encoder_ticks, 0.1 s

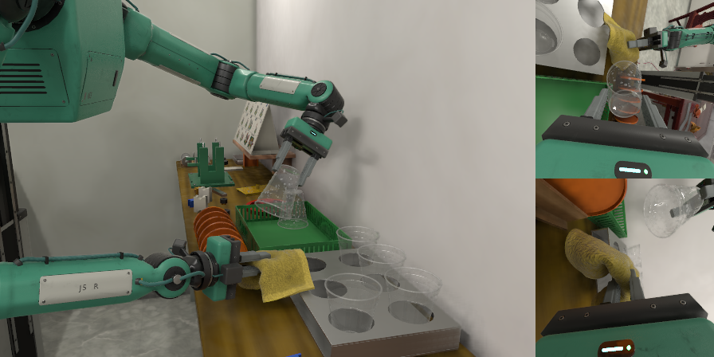R joints -23 10 -28 104 -16 2 102, 424 -25 88, 86 50 -15, 12 9 99, 15. L joints 64 40 -79 93 108 -85 151, 500 134 231, -48 -38 -79, -83 -9 55, 59. Torso joints 818. Base. Camera 347 -816 452, 11 97 -23, 99 -11 0
1785,2158,1733,3234,1871,2072,3204,15,2771,2502,1147,3107,3272,1078,3764,59,818,0,0,2048

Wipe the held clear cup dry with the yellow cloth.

1774,2128,1750,3233,1869,2060,3200,9,2794,2460,1117,3132,3175,1099,3804,56,818,0,0,2048
